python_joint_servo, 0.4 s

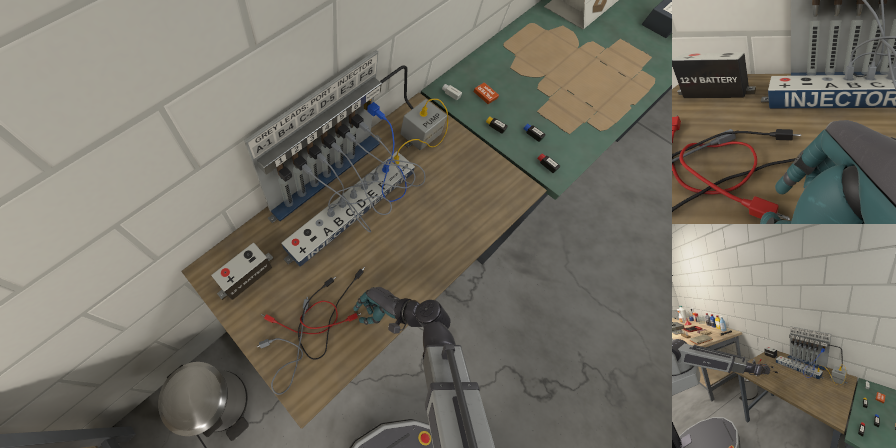R joints 29 65 71 59 -55 -43, 609 -118 818, 6 62 -78, 100 -9 0, 6, tips 16 30 121, 16 65 123, 6 36 86, -9 31 78, -18 32 70. Torso joints 696. Base. Camera 411 50 1949, 38 -20 -90, -50 -87 -2
arm.servo_j([0.509, 1.138, 0.071, 1.029, -0.956, -0.743])
arm.gripper.move(0.006)
arm.move_thumb(0.016, 0.030, 0.121)
arm.move_index(0.016, 0.065, 0.123)
arm.move_middle(0.006, 0.036, 0.086)
arm.move_ring(-0.009, 0.031, 0.078)
arm.move_little(-0.018, 0.032, 0.070)
torso.move(0.696)
base.move(0.000, 0.000, 0.000)

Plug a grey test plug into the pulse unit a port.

arm.servo_j([0.502, 1.090, 0.082, 1.098, -0.953, -0.790])
arm.gripper.move(0.009)
arm.move_thumb(0.015, 0.028, 0.121)
arm.move_index(0.016, 0.068, 0.123)
arm.move_middle(0.006, 0.037, 0.086)
arm.move_ring(-0.009, 0.031, 0.079)
arm.move_little(-0.018, 0.032, 0.071)
